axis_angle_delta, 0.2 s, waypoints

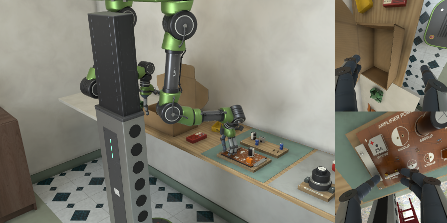R 353 -259 863, 0 -2 -100, -28 -96 2, 44, tips 0 -33 145, 12 29 147, -12 28 146. L 263 229 1023, 50 3 -87, -87 -4 -50, 126, tips 0 75 145, 12 -74 147, -12 -74 147. Base. Camera -881 -1315 1721, 58 73 -36, 77 -64 -5

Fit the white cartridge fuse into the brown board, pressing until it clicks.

right position: -0.2 -1.2 1.9; rotation: 0.35 0.65 0.68 0.5; gripper: 4.2; thumb: 0.0 0.2 0.0; index: 0.0 -0.1 0.0; middle: 0.0 0.0 0.0
left position: 0.0 0.0 0.0; rotation: 0.88 -0.47 -0.05 0.3
base: 0.1 0.0 0.0
